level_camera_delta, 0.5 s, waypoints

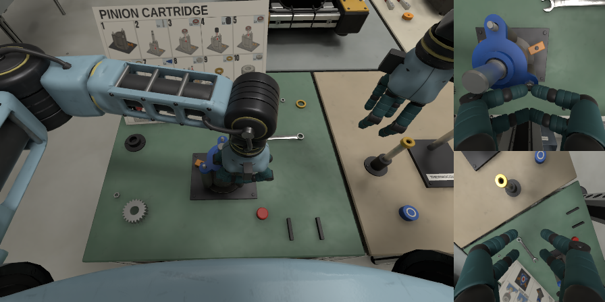R 285 329 261, -1 100 1, -49 0 -87, 34, tips 19 -25 131, 19 25 131, -19 25 131, -19 -25 131. L 32 441 191, -1 100 0, 100 0 2, 3, tips 19 9 109, 19 -10 109, -19 -5 106, -19 5 106. Base. Camera 546, 0 87 50, 100 0 0

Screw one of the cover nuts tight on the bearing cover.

R500500500500499499499t500500500i500500500m500500500r500500500 L508500504500449500508t500505500i500495500m500495500r500505500 B500500500
